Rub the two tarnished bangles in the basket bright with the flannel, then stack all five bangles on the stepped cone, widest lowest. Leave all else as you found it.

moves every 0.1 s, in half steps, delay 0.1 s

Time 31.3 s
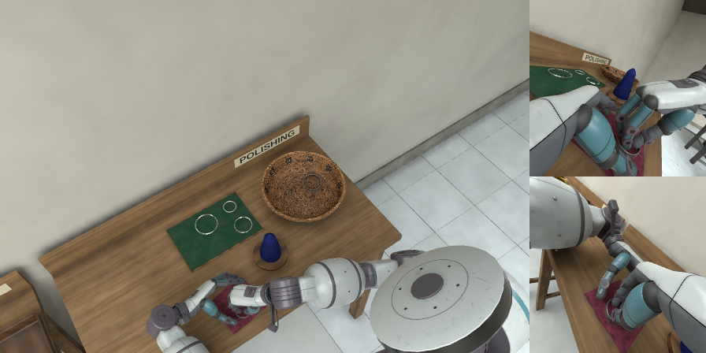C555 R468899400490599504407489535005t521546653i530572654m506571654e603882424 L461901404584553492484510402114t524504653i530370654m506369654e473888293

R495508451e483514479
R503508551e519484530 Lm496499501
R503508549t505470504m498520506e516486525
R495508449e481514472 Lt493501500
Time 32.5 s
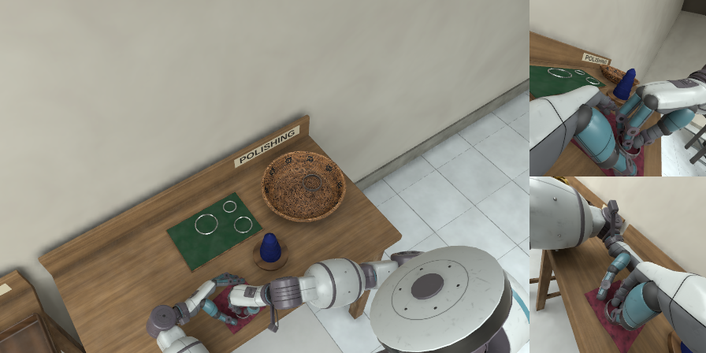C555 R467899400490599504407489535005t521546653i530571654m506571654e603882424 L461901403584553492484511402114t524503654i530370654m505368654e473888293

R495508451t506468504i501512503m497522507
R503508551 Lm496499500
R504508547
R495508449t506467503
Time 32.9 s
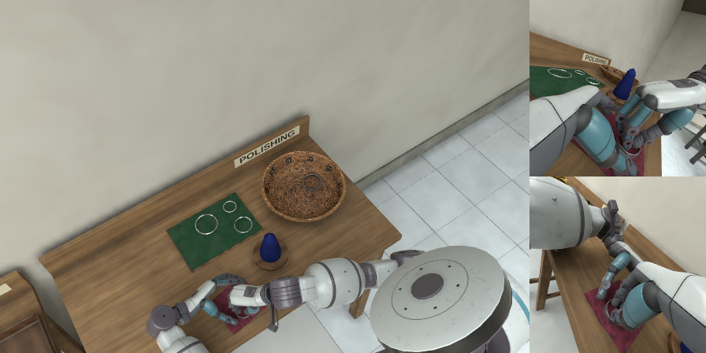C555 R468899403490599505407489536005t521546653i530571655m506570654e604882425 L461901404584553492484511402114t525503654i530370654m506368655e473888293

R495508451m497523506e483512479 Lm496502500
R503508551i501513503e521482530
R503508549e517486523 Lm496501500
R495508449t505469504i501511503m497521506e479516470 Lm497503500
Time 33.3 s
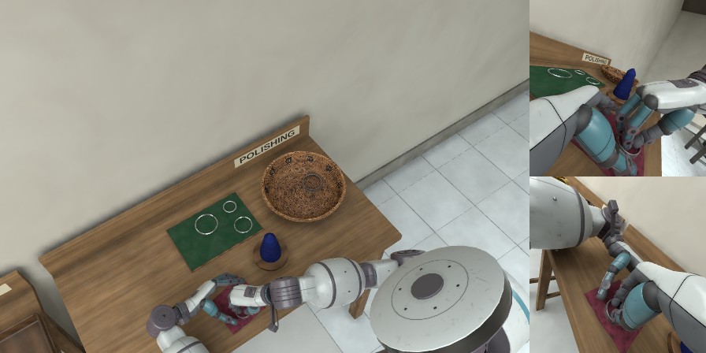C555 R468899403490599505407489536005t521546652i530571655m506570654e604881425 L461901404584553492484511402114t525503654i530370654m505368654e473888293

R495508451t502493502i500501500m499505502e484516475
R503508551t501504499i500495498m500499500e520486526
R504508547t502509497i500493497m500498499e517488523
R495506449e479516471
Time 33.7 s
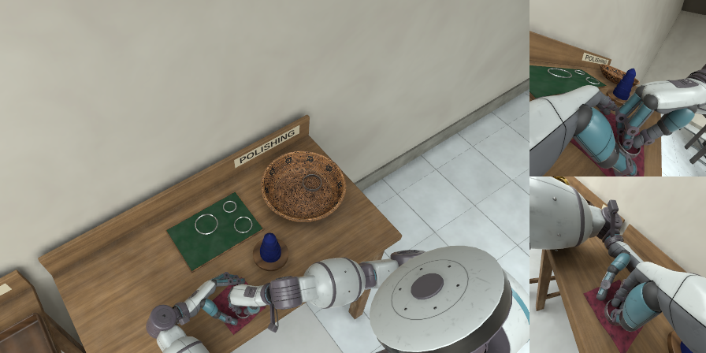C555 R468899403490599505407489536002t522547652i530569654m506570654e604881425 L461901404584553492484510402114t525503654i530370654m506368654e473888293

R495504451t501504499i500498499e482514474
R502498552t500501500i500499500e520484526 Lm496499501
R503500549t499493503i500505502m500504502e517486523
R495504449e481516472
